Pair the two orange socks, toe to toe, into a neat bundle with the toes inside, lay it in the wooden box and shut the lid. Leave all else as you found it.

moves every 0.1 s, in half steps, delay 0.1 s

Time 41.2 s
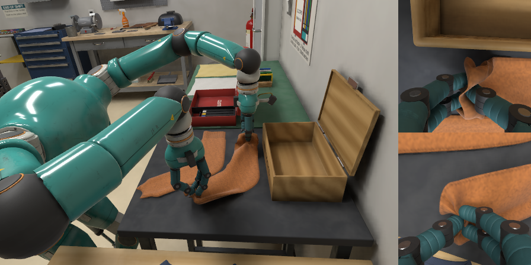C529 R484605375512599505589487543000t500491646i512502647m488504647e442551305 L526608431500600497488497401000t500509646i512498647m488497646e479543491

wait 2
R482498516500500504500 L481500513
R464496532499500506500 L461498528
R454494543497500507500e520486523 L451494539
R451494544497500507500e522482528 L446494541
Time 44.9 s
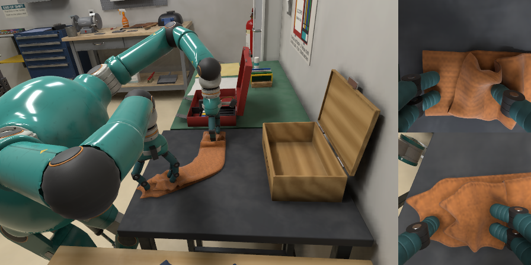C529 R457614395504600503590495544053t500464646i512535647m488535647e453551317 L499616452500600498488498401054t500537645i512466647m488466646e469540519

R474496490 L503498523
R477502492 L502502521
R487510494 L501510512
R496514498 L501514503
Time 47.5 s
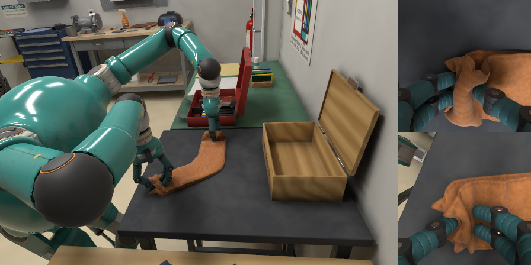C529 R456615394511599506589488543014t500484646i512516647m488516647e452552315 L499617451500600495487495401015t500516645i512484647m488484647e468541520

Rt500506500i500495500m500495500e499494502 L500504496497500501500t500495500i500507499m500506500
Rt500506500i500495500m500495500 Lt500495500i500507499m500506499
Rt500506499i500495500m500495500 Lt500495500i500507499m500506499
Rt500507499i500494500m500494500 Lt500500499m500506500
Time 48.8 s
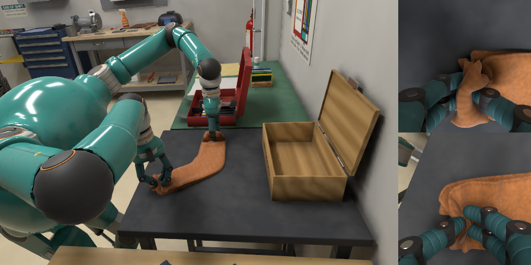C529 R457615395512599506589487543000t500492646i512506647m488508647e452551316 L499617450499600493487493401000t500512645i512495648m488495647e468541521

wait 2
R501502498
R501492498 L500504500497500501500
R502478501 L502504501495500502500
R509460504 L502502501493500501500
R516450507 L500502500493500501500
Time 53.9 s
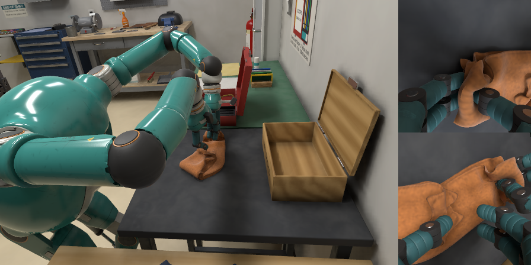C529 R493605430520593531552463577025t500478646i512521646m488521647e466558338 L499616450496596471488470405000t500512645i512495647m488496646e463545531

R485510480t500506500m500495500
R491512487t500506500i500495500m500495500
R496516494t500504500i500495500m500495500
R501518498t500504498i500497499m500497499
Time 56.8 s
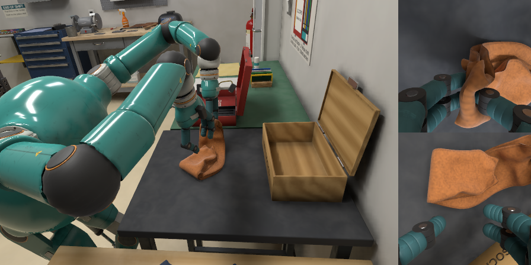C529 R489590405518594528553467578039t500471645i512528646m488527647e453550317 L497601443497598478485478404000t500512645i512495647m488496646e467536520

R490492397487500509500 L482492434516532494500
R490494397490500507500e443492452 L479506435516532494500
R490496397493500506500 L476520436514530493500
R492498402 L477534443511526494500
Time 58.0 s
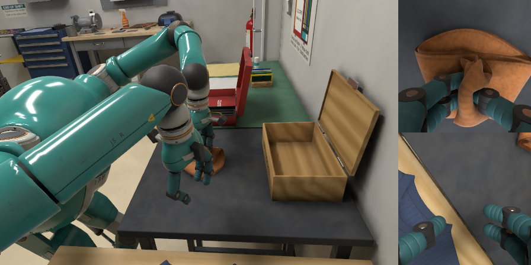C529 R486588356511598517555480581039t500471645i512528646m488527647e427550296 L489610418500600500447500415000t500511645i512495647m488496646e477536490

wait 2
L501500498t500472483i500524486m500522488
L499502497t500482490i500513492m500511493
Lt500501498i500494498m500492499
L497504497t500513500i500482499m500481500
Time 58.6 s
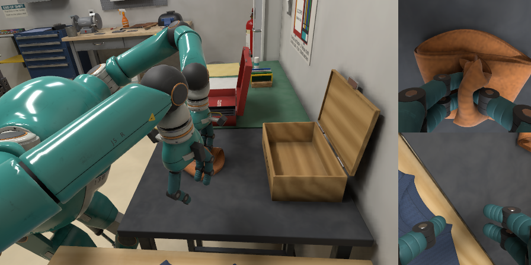C529 R486588357511598517555480581039t500471645i512528646m488527647e427550296 L489610417500600500447500415000t500511645i512495647m488496646e477536490

L496502494t500516501i500480499m500479500
L495500491t500517502i500482500m500482501
L494500489t500507501i500492501m500492501
L491500487t500501500i500498500m500498500
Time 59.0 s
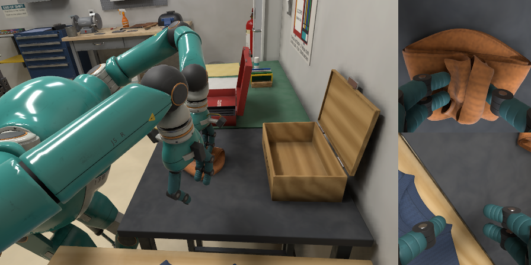C529 R486588357511598517555480581039t500471645i512528646m488527647e427550296 L488611416500600500447500415031t500525645i512477646m488477646e477536489

L487500481m500501500
L483500475e497492477
L479500468i500501500e497492468
L477500463e497494463
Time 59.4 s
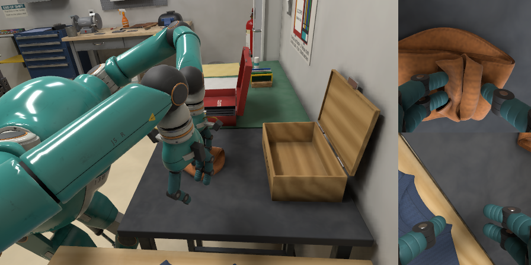C529 R486588357511598517555480581039t500471645i512528646m488527647e427550296 L485611411500600500447500415034t500526645i512475646m488475646e477536485

L474500460t500497500i500502500m500502500
L474500460t500493498i500505499m500505499
L475498462t500500501i500500501m500501500
L478494466t500502500i500499500m500499500
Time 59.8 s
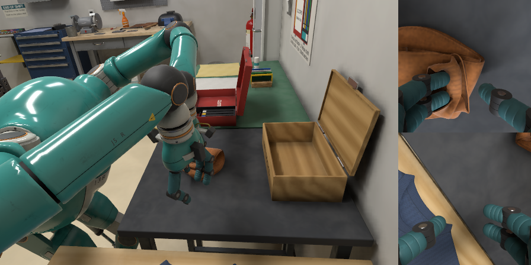C529 R486588357511598517555480581039t500471645i512528646m488527647e427550296 L480611403500600500447500415028t500522645i512477646m488477646e477535477

L482480472t500504501
L489466482i500499500
L496450494
L501444503
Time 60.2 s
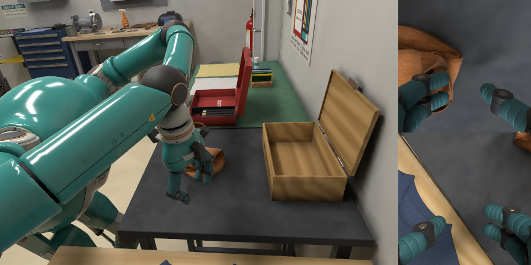C529 R486588357511598517555480581039t500471645i512528646m488527647e427550296 L477605398500600500447500415033t500525645i512476646m488476646e475533472

L502460505
hold
hold
hold
hold
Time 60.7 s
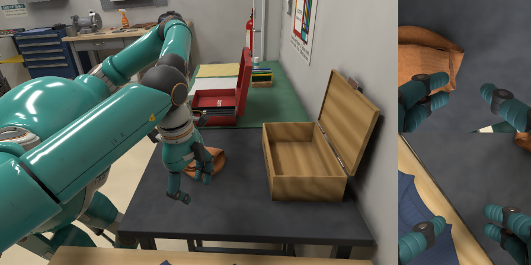C529 R486588357511598517555480581039t500471645i512528646m488527647e427550296 L477599398500600500447500415033t500526645i512475647m488476646e474530473

L500500500
hold
R499500502t500497500i500503500m500504500 L501498503t500504500i500496500m500496500
R498500510498500499500t500488500i500512500m500512500 L506488525t500512500i500488500m500488500
R498500523497500501500t500480500i500520500m500520500 L512476552t500516500i500484500m500484500e496484551
R496500542497500503500t500474500i500526500m500526500 L514466575499500502500e493480574
R494500557496500505500t500474500i500527500m500528500 L516460589499498502500
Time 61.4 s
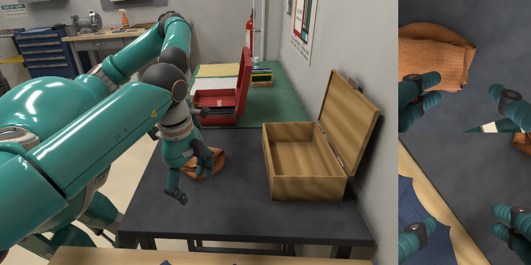C529 R486588360510598516555481581066t500458646i512541647m488540647e429550297 L479595406501600500447500415056t500537646i512464647m488464646e474529478

R491500573494500504500t500472500i500529500m500529500e553490538 L518462594497492503500
R490498584493500506500t500482500i500519500m500519500e562486548 L520468595492488503500
R491498593491500505500i500512499m500511499e569484560 L520476600489482506500
R489500596491500505500t500494499 L520480601486478507500
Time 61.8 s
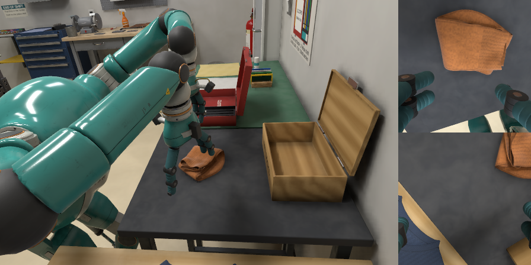C529 R483588376507599511556487582126t500428646i512572647m488572647e440548304 L482588426499600495453495412065t500542645i512460647m488460646e470527499

R488502598492500507500t500497500 L519486599483474508500
R491500597492500507500m500501500 L518488594481472507500
R493500596493498506500 L517492587483472508500e448524595
R496504595494498504500t500501500e548484588 L515492582483472508500e445522581
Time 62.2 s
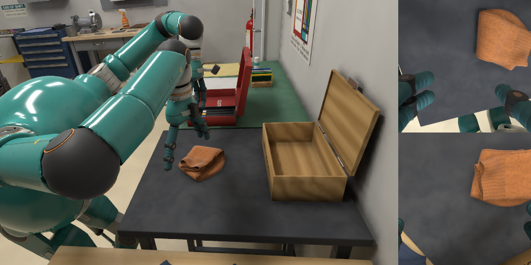C529 R480588396502600504556495583126t500424646i512574646m488574647e454546321 L486585446496598481471481406065t500542645i512459647m488459646e462532524

R502508587494500504500 L514492570486476507500e449520569
R510510575 L511494558489482504500
R520514557499500502500 L507498534495490502500
R523516541 L503500512497496501500
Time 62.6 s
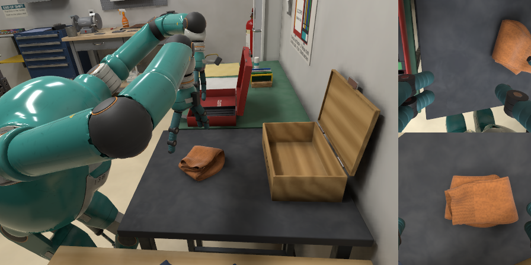C529 R480589412500600500556500583126t500425646i512574646m488574647e463543339 L488583459496596472486471405065t500542645i512459647m488459646e451536538

R516510523
hold
L499500497
hold
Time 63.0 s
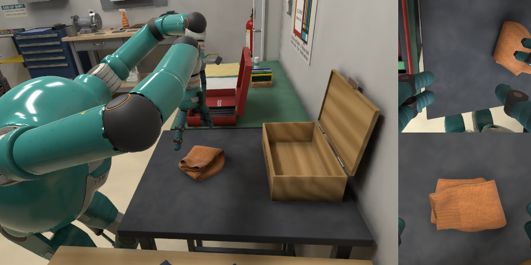C529 R483591418499600500556500583126t500425646i512574646m488574647e465545345 L489583460496595470488470405065t500542645i512459647m488459646e450537540

R503504499
R507522499
R512544497500502500500
R511562496
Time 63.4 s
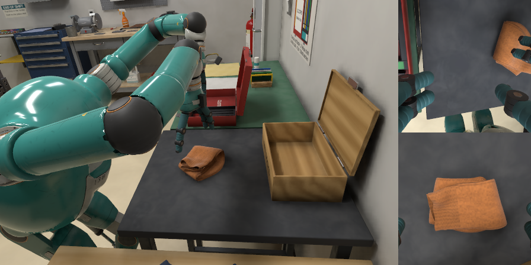C529 R484595418500600500556500583126t500425646i512574646m488574647e466546345 L489583460496595470488470405065t500542645i512459647m488459646e450537540

R508568497
R503564497
R500558500e505524498
R500548500
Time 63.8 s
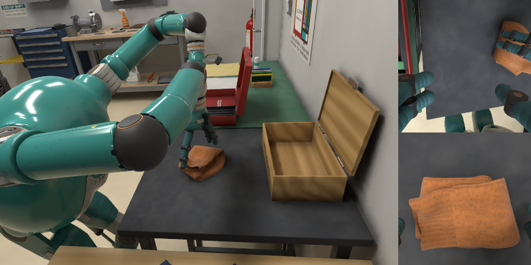C529 R486607417499600500557500582126t500425646i512574646m488574647e467554344 L489583460496595471488470405065t500542645i512459647m488459646e450537540

R500538500
R500522500
hold
hold
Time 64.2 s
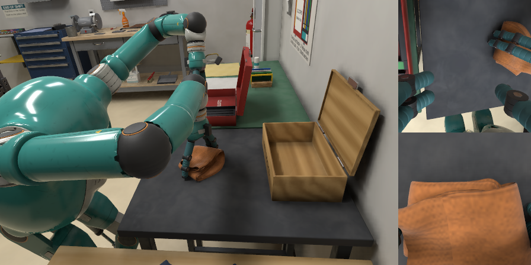C529 R486615418499600501557500582126t500425646i512574646m488574647e468557343 L489583460496595470488470405065t500542645i512459647m488459646e450537540

Rt500503500i500496500m500497500
Rt500511500i500488500m500488500
Rt500511500i500488500
Rt500510499i500489499m500489499
Rt500507499i500489499m500490499
Rt500506500i500488500m500489500
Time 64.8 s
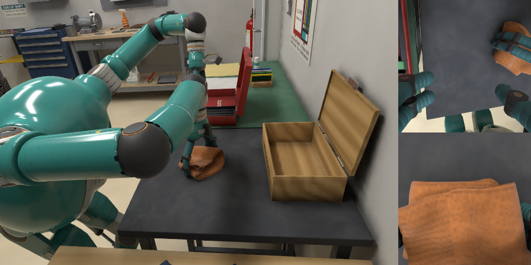C529 R486615418499600501557500582110t500435646i512562647m488563647e468557343 L489583460496595470488470405065t500542645i512459647m488459646e450537540

Rt500506500i500487500m500488500
Rt500507500i500487500m500487500
Rt500508500i500487500m500488500
Rt500508500i500494500m500489500
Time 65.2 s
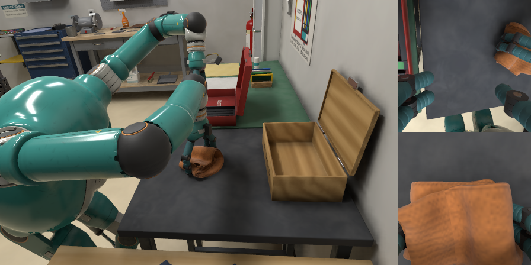C529 R486615418500600501557500582087t500444646i512547646m488549646e468557343 L489583460496595470488470405065t500542645i512459647m488459646e450537540

Rt500509500i500495500m500495500
Rt500509500i500497500m500495500
Rt500510500
Rt500502500i500496500m500496500
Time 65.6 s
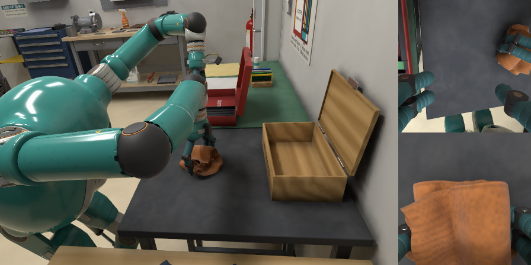C529 R486615417500600501557500582070t500453646i512540646m488540646e468557343 L489583460496595470488470405065t500542645i512459647m488459646e450537540

Rt500515498i500485498m500485498
Rt500527494i500475495m500476495
Rt500529493i500475495m500475495
R500494500t500520495i500482496m500482496
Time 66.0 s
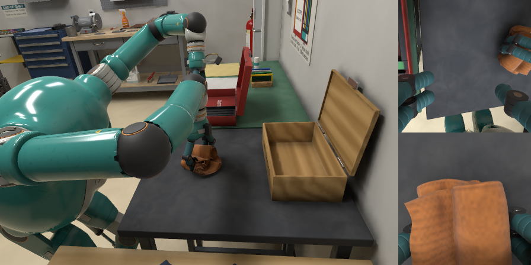C529 R486615417500600501557500582054t500461645i512532646m488533646e468557343 L489583460496595470488470405065t500542645i512459647m488459646e450537540

R500484500t500507500i500490500m500490500
R500464500t500500502i500496502m500496502
R500446500t500498502i500498502m500498502
R502430501
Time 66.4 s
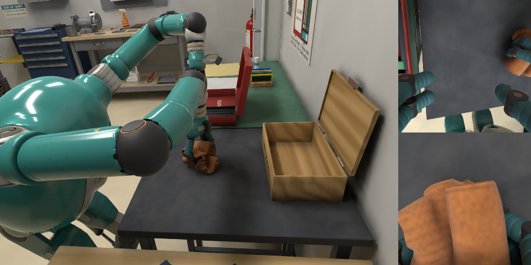C529 R486611417500600501557500582020t500478643i512515644m488516644e468555343 L489583460496595471488470405065t500542645i512459647m488459646e450537540

R500424500i500498500m500498500
R500448500t500500501i500499500m500499500
Rt500499500
Rt500499500
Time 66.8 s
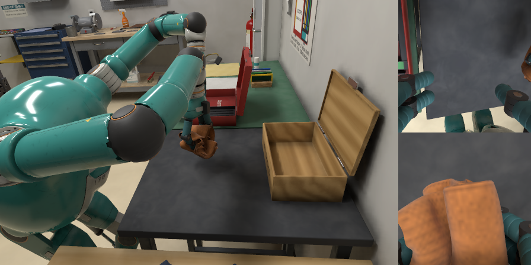C529 R486597417500600501557500582023t500475644i512516646m488516646e466549344 L489583460496595470488470405065t500542645i512459647m488459646e450537540

Rm500500501
Rt500501500i500500501
Rt500501500
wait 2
R525482494t500501500e498486505
R552464488
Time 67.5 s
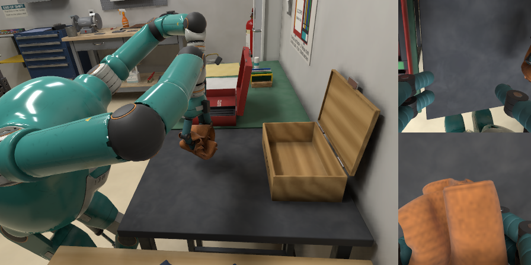C529 R486597417500600500557500582027t500473645i512517647m488517647e466549344 L489583460496595470488470405065t500542645i512459647m488459646e450537540

R571452484
R581450482497496497500
R589458479495490491500
R591468478496484485500
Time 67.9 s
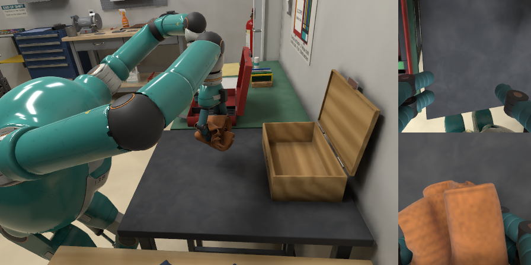C529 R500588415500600500556500583027t500472645i512517647m488517647e466545348 L489583460496595471488470405065t500542645i512459647m488459646e450537540

R595480475493478481500e501490527
R595488475490474478500e502488529
R591494478491472476500
R586498480491472476500
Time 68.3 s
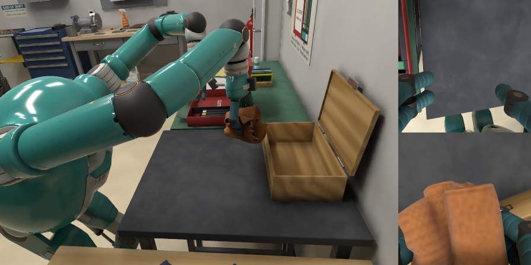C529 R520583410512599496543498590027t500473645i512517647m488517647e467543355 L489583460496595471488470405065t500542645i512459647m488459646e450537540

R585502477489472475500
R585506477489474475500
R583512481491474476500
R576518482493478481500
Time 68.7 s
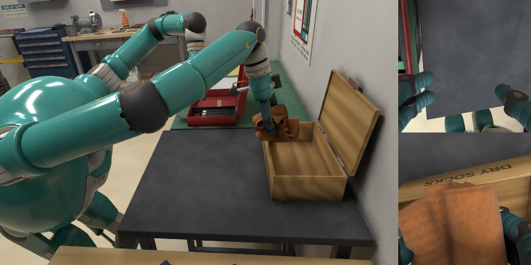C529 R537582407527596494526498597027t500473645i512517647m488517647e468545360 L489583460496596471488470405065t500542645i512459647m488459646e450537540

R559528487495486487500
R541536492
R521524498
R509508500
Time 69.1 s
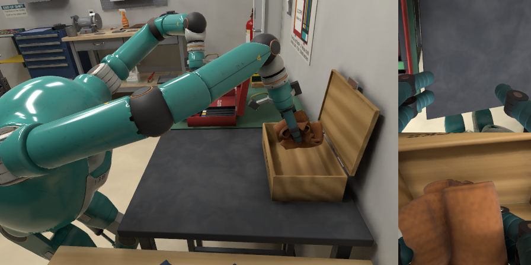C529 R552588404539592495513500599027t500473645i512517647m488517647e470550364 L489583460496595471488470405065t500542645i512459647m488459646e450537540

hold
hold
hold
hold
R500526500
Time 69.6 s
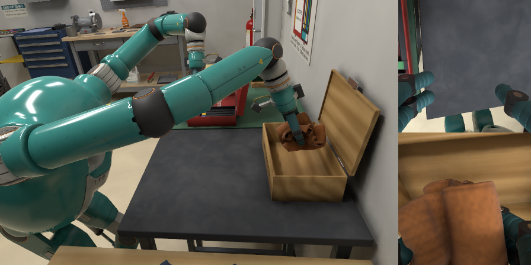C529 R554589404539592495513500599027t500473645i512517647m488517647e470550365 L489583460496595470488470405065t500542645i512459647m488459646e450537540

R503552499e501518487
R503566499
R500566500
R500562500
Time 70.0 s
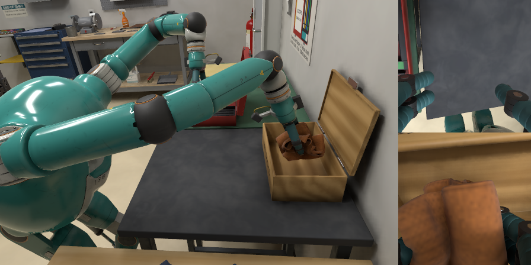C529 R554598404539592495513500599027t500473645i512517647m488517647e470554363 L489583460496595470488470405065t500542645i512459647m488459646e450537540

R500554500
R500544500500498500500
R500534500
R500518500
